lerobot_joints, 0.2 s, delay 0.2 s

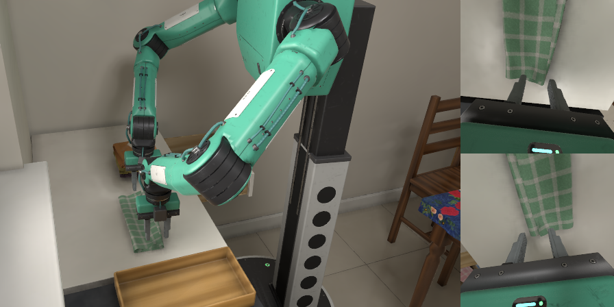R joints 57 27 -106 97 51 -66 -10, 446 -83 824, 5 0 -100, 100 7 5, 40. L joints 58 37 -108 103 49 -62 -5, 428 164 823, 4 0 -100, -100 -6 -3, 40. Torso joints 837. Base. Camera 524 1142 1633, -25 -84 -49, -97 25 7
{"right_j1.pos": 57.1, "right_j2.pos": 26.6, "right_j3.pos": -106.1, "right_j4.pos": 97.0, "right_j5.pos": 50.8, "right_j6.pos": -65.8, "right_j7.pos": -10.0, "right_grip.pos": 37, "left_j1.pos": 57.5, "left_j2.pos": 37.4, "left_j3.pos": -108.4, "left_j4.pos": 103.1, "left_j5.pos": 49.5, "left_j6.pos": -62.0, "left_j7.pos": -5.4, "left_grip.pos": 37, "t1.pos": 837.0, "forward.pos": 0.0, "left.pos": 0.0, "turn_left.pos": 0.0}

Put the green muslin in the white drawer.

{"right_j1.pos": 55.3, "right_j2.pos": 25.9, "right_j3.pos": -106.3, "right_j4.pos": 93.7, "right_j5.pos": 50.1, "right_j6.pos": -63.4, "right_j7.pos": -11.2, "right_grip.pos": 39, "left_j1.pos": 55.7, "left_j2.pos": 36.0, "left_j3.pos": -108.6, "left_j4.pos": 99.6, "left_j5.pos": 48.6, "left_j6.pos": -60.0, "left_j7.pos": -6.1, "left_grip.pos": 37, "t1.pos": 836.9, "forward.pos": 0.0, "left.pos": 0.0, "turn_left.pos": 0.0}
